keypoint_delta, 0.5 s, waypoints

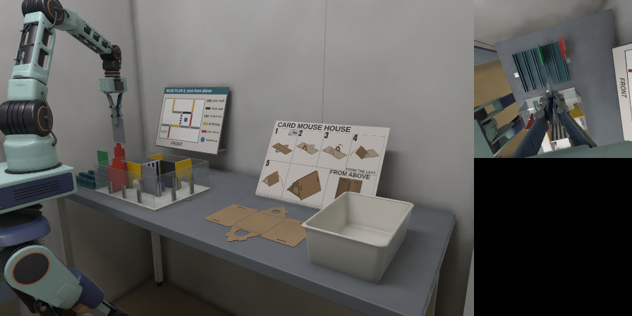R -529 162 1472, -1 100 1, 61 0 79, 3. Base. Camera 427, -1 23 97, 100 2 0

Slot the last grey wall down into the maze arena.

R625499352504500502498500495 B500500500
